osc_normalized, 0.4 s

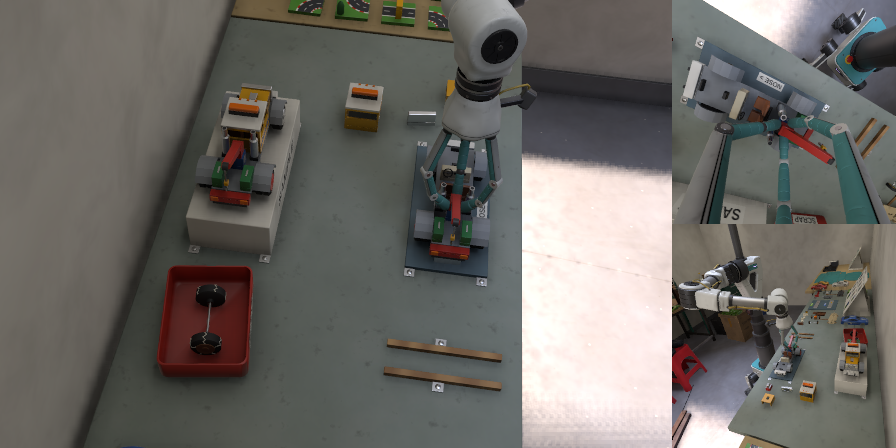R 484 -246 79, -5 10 -99, -21 97 11, 13, tips 0 -11 199, 12 6 200, -13 7 200. Camera 372 553 1016, 22 -58 -79, -92 -39 3

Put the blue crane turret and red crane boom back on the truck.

[-0.003, 0.003, -0.016, 0.000, 0.000, 0.000, 1.00, 0.000, 0.000, 0.000, 0.000, 0.000, 0.000, 0.000, 0.000, 0.000]
